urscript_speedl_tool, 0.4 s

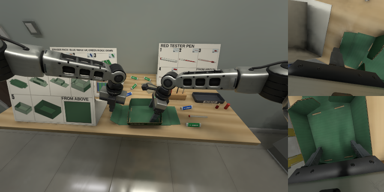R 40 398 338, -31 95 0, 0 0 100, 91. L -167 370 338, -30 96 0, 96 30 0, 0. Base. Head 0 40. Camera 414, 0 64 77, 100 0 0

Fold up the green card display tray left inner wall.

speedl(in_tool([0.000, 0.000, 0.000, 0.00, 0.00, 0.00]), a=5) # right
rq_move(42) # right
speedl(in_tool([0.000, 0.049, -0.014, -0.32, 0.01, 0.00]), a=5) # left
rq_move(255) # left
set_base([0.000, 0.000, 0.000])
set_head([0.00, 0.00])
